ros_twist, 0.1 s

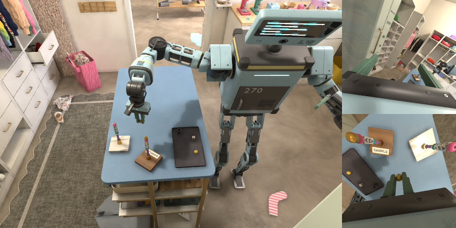R 240 -654 195, 1 0 -100, -22 -97 -1, 17. L 445 117 430, 60 -80 -7, -76 -59 27, 110. Base. Camera 1045 -482 1046, -71 -1 -71, -1 100 -1

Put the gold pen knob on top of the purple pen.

right_twist: {linear: {x: -0.007, y: -0.105, z: 0.048}, angular: {x: 0.03, y: 0.00, z: 0.72}}
right_gripper: {position: 0.011}
left_twist: {linear: {x: 0.000, y: 0.000, z: 0.000}, angular: {x: 0.00, y: 0.00, z: 0.00}}
left_gripper: {position: 0.110}
cmd_vel: {linear: {x: 0.000, y: 0.000}, angular: {z: 0.00}}
